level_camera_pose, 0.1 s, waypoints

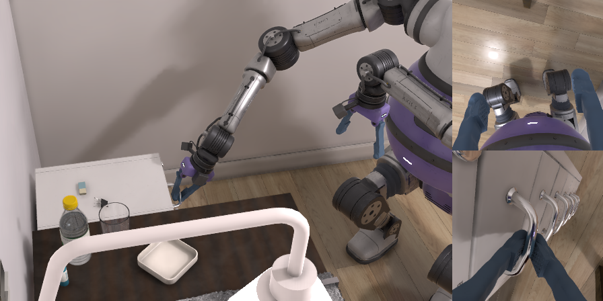R -72 1259 1252, -49 86 -13, 83 51 22, 2. L 367 963 1164, 0 100 0, -67 0 75, 100. Camera 1286, 3 65 76, 100 -5 0
R482815563451586487583551522002 L592741541500600500433500575100

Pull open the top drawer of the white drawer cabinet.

R494815566452587488584550521000
